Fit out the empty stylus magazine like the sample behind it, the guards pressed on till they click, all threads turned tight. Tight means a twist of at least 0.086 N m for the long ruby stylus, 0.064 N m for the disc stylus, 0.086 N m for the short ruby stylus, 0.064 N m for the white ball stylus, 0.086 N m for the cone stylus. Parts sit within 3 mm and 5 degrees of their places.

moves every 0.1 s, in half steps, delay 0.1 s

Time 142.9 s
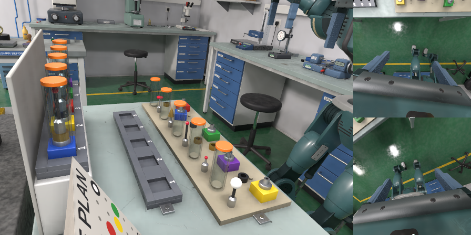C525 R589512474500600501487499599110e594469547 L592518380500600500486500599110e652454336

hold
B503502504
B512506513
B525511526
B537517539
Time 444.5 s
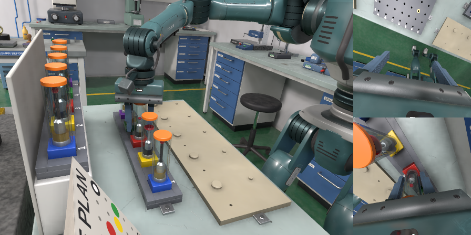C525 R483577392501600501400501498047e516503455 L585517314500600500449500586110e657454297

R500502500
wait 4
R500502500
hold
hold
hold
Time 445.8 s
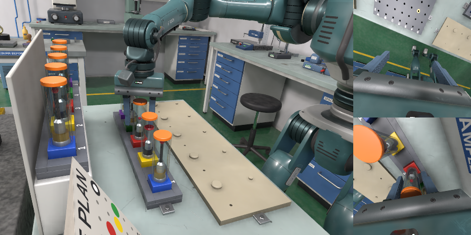C525 R483569391501600501400501498047e515498456 L585518314500600500449500586110e657454297

R500406500
R501402501500500500540
R511408506501500499540
R525418509501500499540
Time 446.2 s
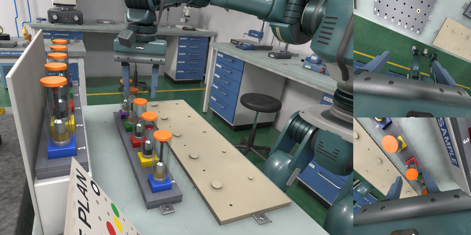C525 R484549392501600501400501498061e516489458 L585517314500600500449500586110e657454297

R548436518500500500540
R566454525500500500540
R565470526
R549480519
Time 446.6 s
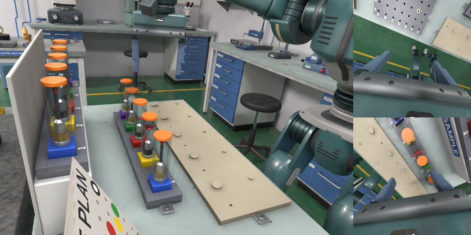C525 R495538396501600501400501498097e518483467 L585517314500600500449500586110e657454297

R527490510
hold
hold
hold
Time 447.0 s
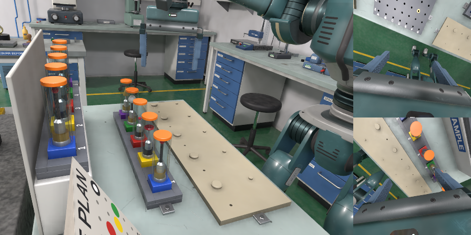C525 R499536398501600501400501498110e518482469 L585518314500600500449500586110e657454297

hold
hold
hold
hold
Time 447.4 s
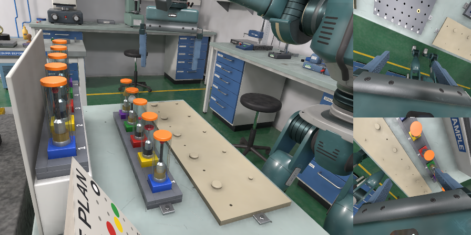C525 R499536398501600501400501498110e518482469 L585518314500600500449500586110e657454297

hold
hold
hold
hold
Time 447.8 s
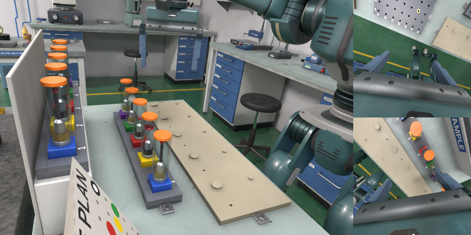C525 R499536398501600501400501498110e518482469 L585518314500600500449500586110e657454297

done
